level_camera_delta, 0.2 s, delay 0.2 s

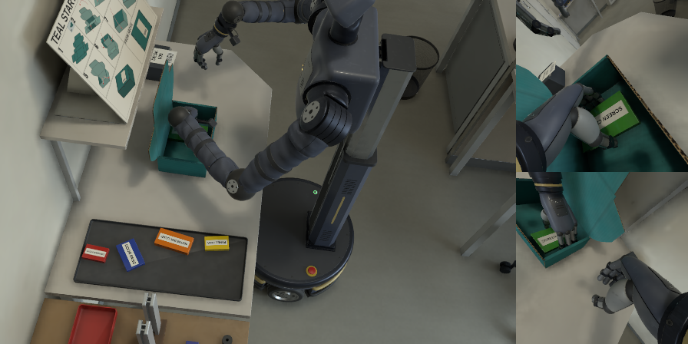R -29 1369 1340, 17 99 4, -95 17 -24, 30, tips 15 24 124, 21 69 125, 4 69 125, -13 70 122, -27 71 109. L -88 1507 1145, 0 100 0, -11 0 -99, 75, tips 15 4 124, 21 -86 126, 4 -86 126, -12 -86 122, -28 -84 110. Base. Camera 1531, 8 83 55, 99 -10 0

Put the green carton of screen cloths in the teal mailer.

R500500500t500500500i500500500m500500500l500500500 L500500500500500500520t500503501i500487500m500480498r500487500l500485495 B500500500
